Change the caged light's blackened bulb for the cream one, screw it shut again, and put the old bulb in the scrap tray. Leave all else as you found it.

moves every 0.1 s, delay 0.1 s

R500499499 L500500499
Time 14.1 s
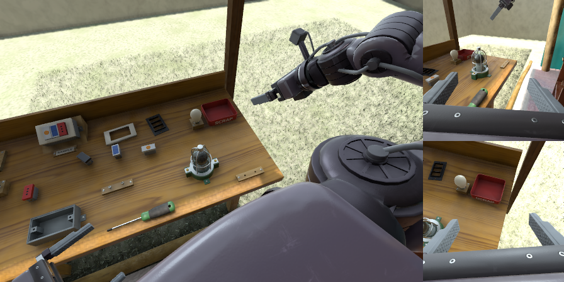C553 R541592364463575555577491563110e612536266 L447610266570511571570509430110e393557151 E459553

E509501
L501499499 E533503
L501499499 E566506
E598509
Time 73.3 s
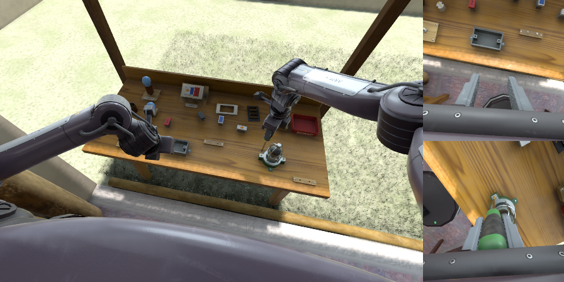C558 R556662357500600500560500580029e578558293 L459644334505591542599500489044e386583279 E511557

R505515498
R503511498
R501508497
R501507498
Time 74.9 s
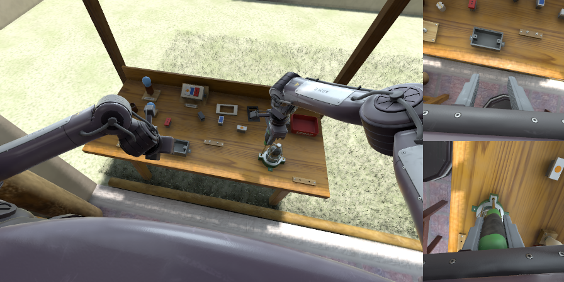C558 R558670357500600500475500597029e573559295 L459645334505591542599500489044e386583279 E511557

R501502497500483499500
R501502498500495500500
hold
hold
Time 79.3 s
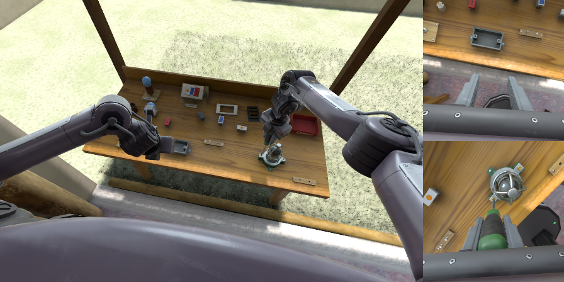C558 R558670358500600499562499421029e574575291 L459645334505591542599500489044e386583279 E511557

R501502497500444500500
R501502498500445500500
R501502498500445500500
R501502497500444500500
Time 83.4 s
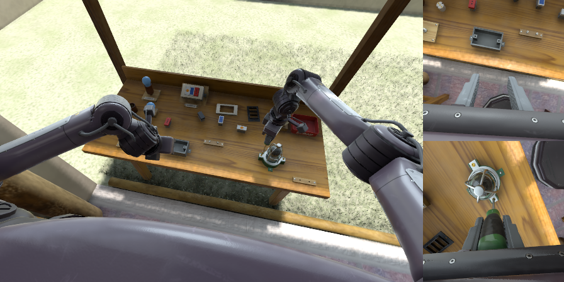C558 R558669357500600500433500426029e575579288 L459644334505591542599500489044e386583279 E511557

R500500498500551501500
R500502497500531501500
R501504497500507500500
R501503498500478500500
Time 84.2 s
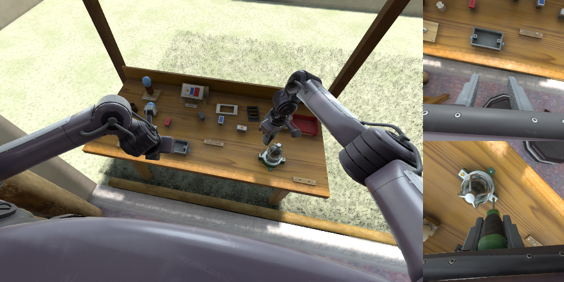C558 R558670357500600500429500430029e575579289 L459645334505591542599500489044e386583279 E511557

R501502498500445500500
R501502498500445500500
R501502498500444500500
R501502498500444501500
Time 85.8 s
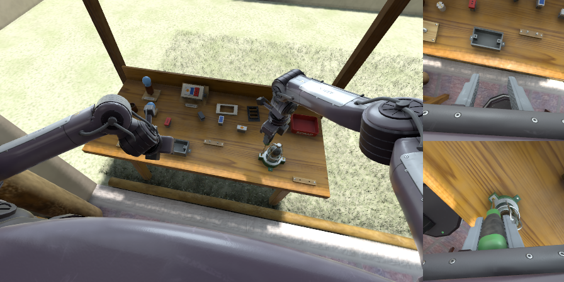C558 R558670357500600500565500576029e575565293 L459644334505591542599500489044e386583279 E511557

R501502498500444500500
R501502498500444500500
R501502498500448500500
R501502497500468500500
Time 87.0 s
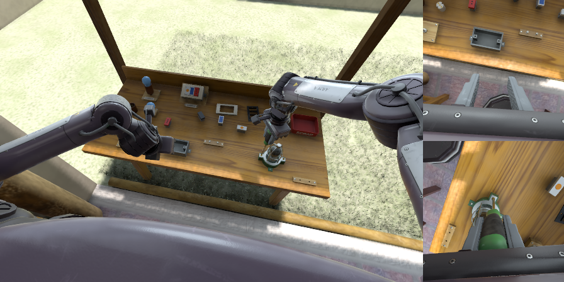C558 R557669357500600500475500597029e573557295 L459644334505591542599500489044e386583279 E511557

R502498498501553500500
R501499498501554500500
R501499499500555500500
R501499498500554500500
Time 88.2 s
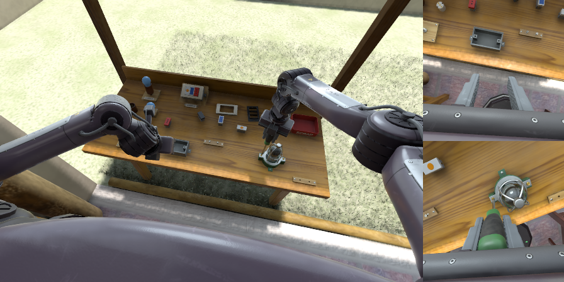C558 R558669357500600500580500440029e576571291 L459644334505591542599500489044e386583279 E511557

R500499497501554500500
R501499497501554500500
R502499497500555501500
R502499498500554500500
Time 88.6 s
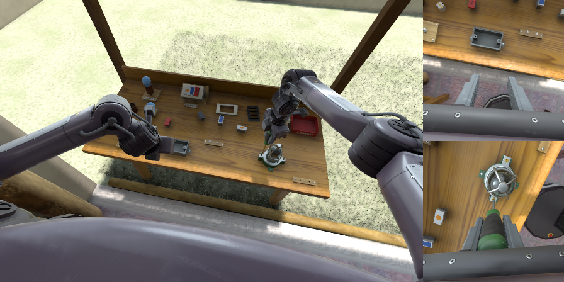C558 R558669357500600500499500400029e576576289 L459644334505591542599500489044e386583279 E511557

R500499497500554500500
R500499497500554500500
R500499497500554500500
R500499498500554500500
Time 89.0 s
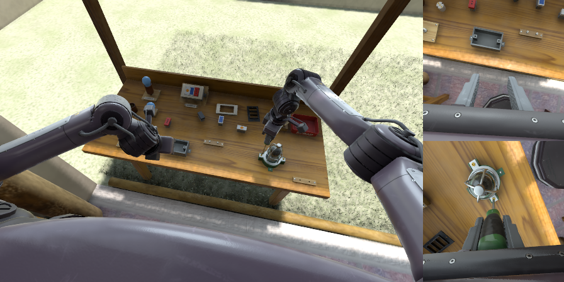C558 R558669357500600500433500426029e576578288 L459644334505591542599500489044e386583279 E511557

R500500497500551500500
R501502497501532500500
R501503498501507500500
R502503498500478500500
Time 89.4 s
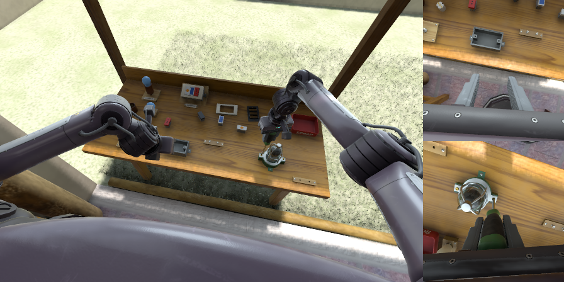C558 R558669357500600500401500486029e575581287 L459644334505591542599500489044e386583279 E511557

R501503498500456500500
R501503498500447500500
R501502498500444500500
R501502498500444500500
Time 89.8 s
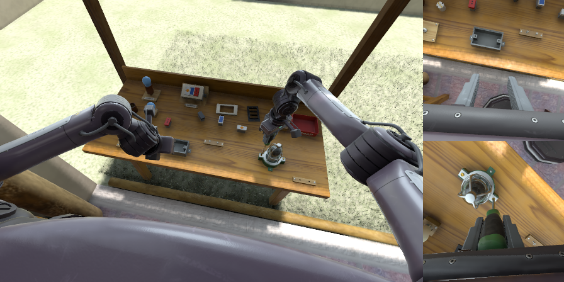C558 R558670357500600500422500438029e575579289 L459644334505591542599500489044e386583279 E511557

R501502498500445500500
R501502498500445500500
R501502498500444500500e495491505
R501502498500444500500
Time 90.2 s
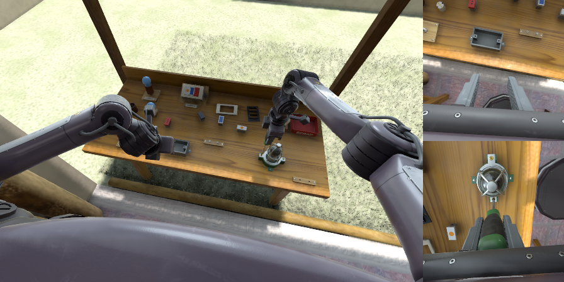C558 R558670358500600500494500400029e575576290 L459644334505591542599500489044e386583279 E511557

R500502498500445500500
R500502498501444500500
R501502497501444500500
R501502498500444501500
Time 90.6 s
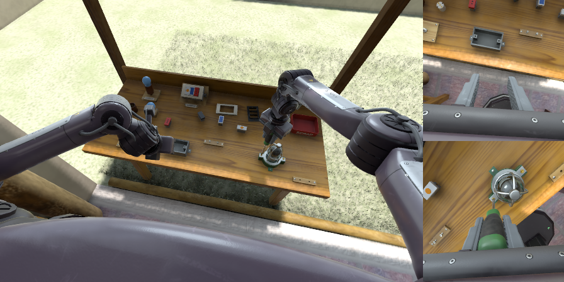C558 R558669357501600500570499428029e575572291 L459644334505591542599500489044e386583279 E511557

R501502498500445500500
R500502498500445500500
R500502497500444500500
R501502497500444500500
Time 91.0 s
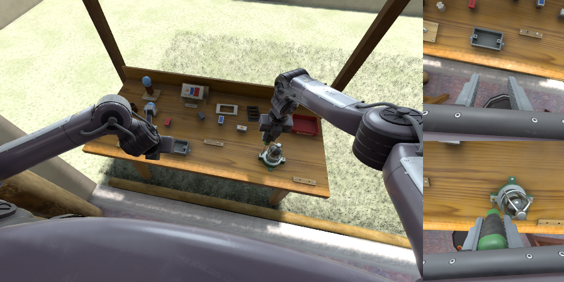C558 R558669358500600500599500513029e575568293 L459644334505591542599500489044e386583279 E511557

R501502497500444500500
R501502497500445501500
R501502497500445500500
R501502497500444500500
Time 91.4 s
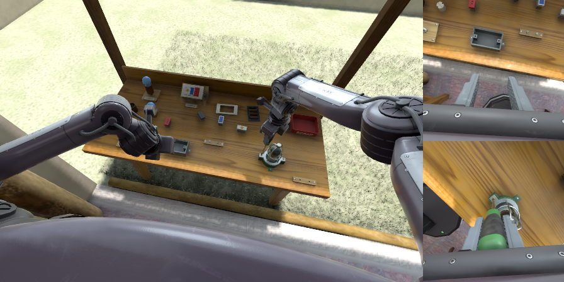C558 R558669357500600500557500582029e575563294 L459644334505591542599500489044e386583279 E511557

R501502498500444500500
R501502498500444500500
R501502498500448500500
R501502498500467500500
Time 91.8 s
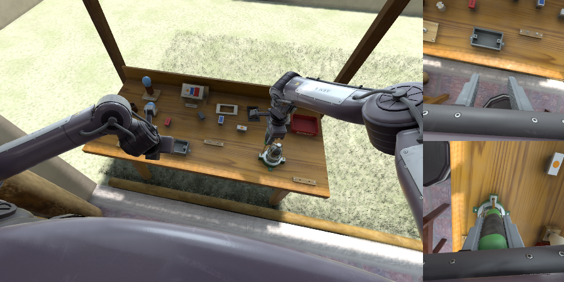C558 R558669357500600500488500599029e574559295 L459644334505591542599500489044e386583279 E511557

hold
R501502498500497500500
hold
hold
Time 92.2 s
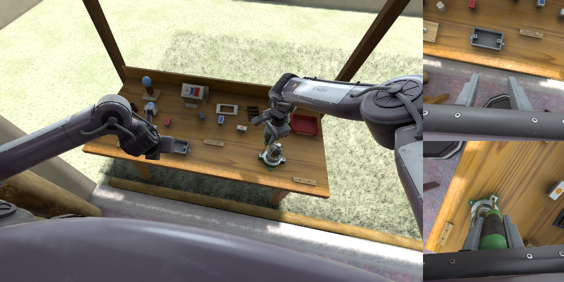C558 R558669357500600500460500592029e572557295 L459644334505591542599500489044e386583279 E511557

R502499497
R502496497500503500500
R501496498500523500500
R501497498500543500500
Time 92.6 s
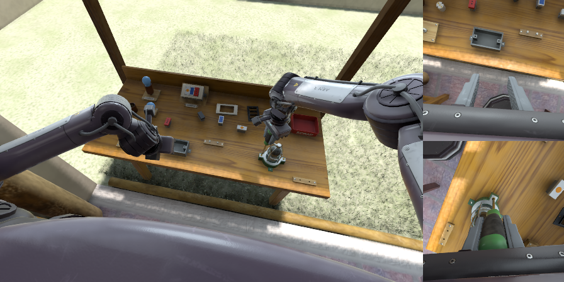C558 R558669357500600500467500594029e573556295 L459644334505591542599500489044e386583279 E511557

R501498497500552500500
R501498498501554500500
R501500498501554500500
R501499499500554500500
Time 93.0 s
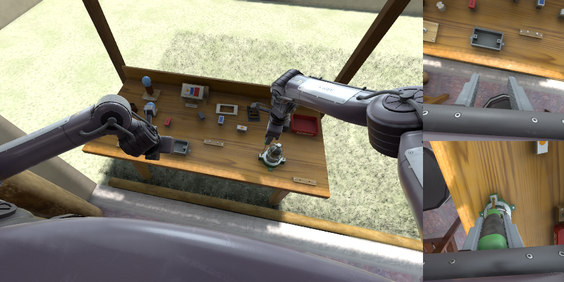C558 R558668357501600500553500585029e576562293 L459644334505591542599500489044e386583279 E511557

R501499498500554501500
R500499498500554500500
R501499498500554500500
R500499498501554500500
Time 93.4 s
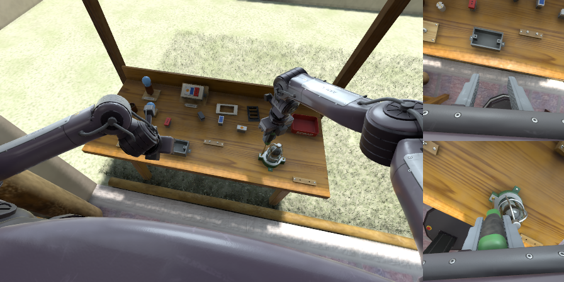C558 R557668357500600500596500528029e576566292 L459644334505591542599500489044e386583279 E511557

R502499497500554500500
R501499497500554500500
R501499498500554500500
R501499498500554500500
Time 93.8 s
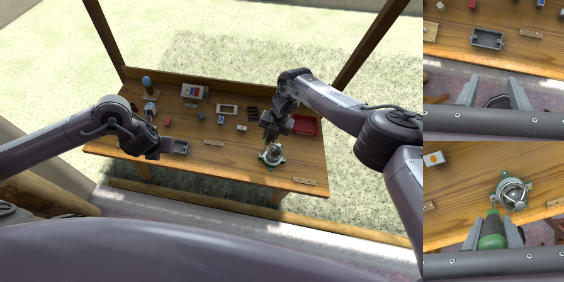C558 R558668357500600500586500449029e576570291 L459644334505591542599500489044e386583279 E511557

R500499498500555500500
R500499497500554500500
R501499497500554500500
R501499497501554500500
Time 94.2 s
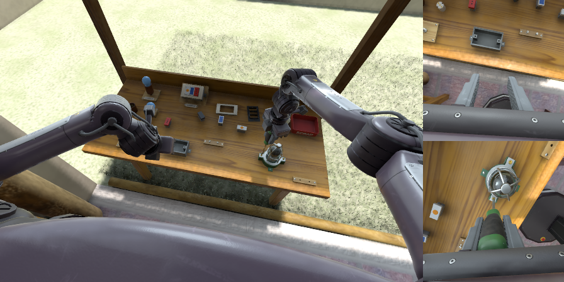C558 R558669357500600500509500400029e576575290 L459644334505591542599500489044e386583279 E511557

R501499497501554500500
R501499497500554500500
R501499498500554500500
R500499498500554500500
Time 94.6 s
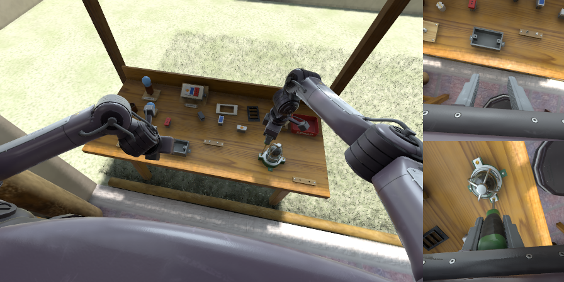C558 R558669357500600500433500426029e576578288 L459644334505591542599500489044e386583279 E511557

R500499497500555500500
R500500497500551500500
R501502497500531500500
R501504497501507500500
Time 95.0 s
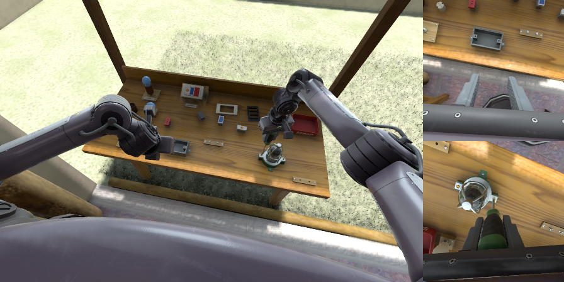C558 R558669357500600500401500483029e575580287 L459644334505591542599500489044e386583279 E511557

R501503497501478500500
R502503498500456500500
R502503499499447500500
R501502499500445500500
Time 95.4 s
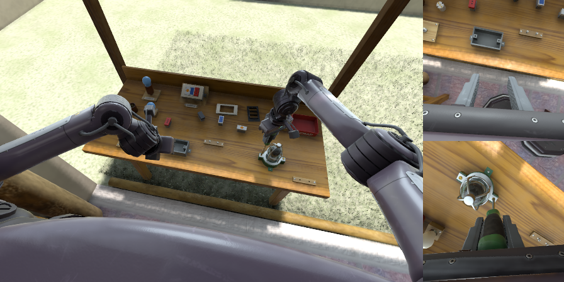C558 R558669357500600500416500446029e576580288 L459644334505591542599500489044e386583280 E511557

R501502498500444500500
R501502498500444500500
R500502498501445500500
R500502498501445500500
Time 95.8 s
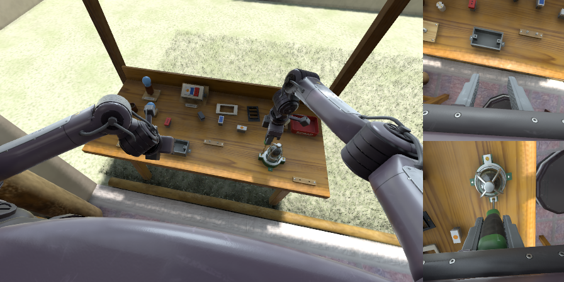C558 R558669357500600500494500400029e575576290 L459644334505591542599500489044e386583279 E511557

R501502498500445500500
R500502498500444500500
R500502498500444500500
R501502498500445500500
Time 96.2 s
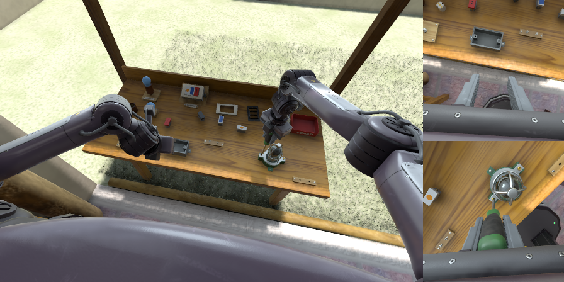C558 R558669358500600500562499422029e575574291 L459644334505591542599500489044e386583279 E511557

R501502497500445500500
R501502497500445501500e498490503
R501502497500445501500
R500502497500444500500
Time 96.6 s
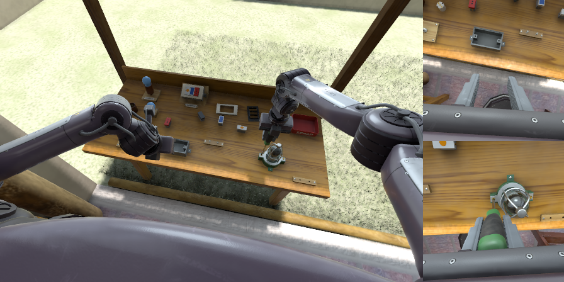C558 R558669358500600500600500492029e575570292 L459644334505591542599500489044e386583279 E511557

R500502497500444500500
R501502497500445500500
R501502497500445500500
R501502497500444500500
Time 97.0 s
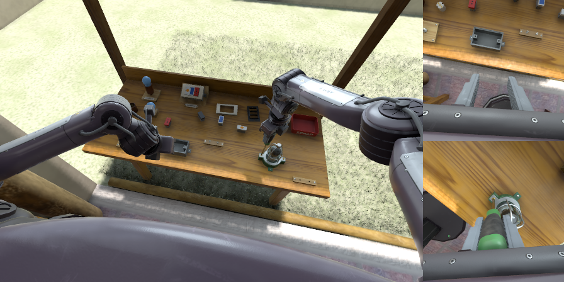C558 R558669357500600500565500576029e575564294 L459644334505591542599500489044e386583279 E511557

R501502497500444500500
R501502497500444500500
R501502498500444500500
R501502498500448500500
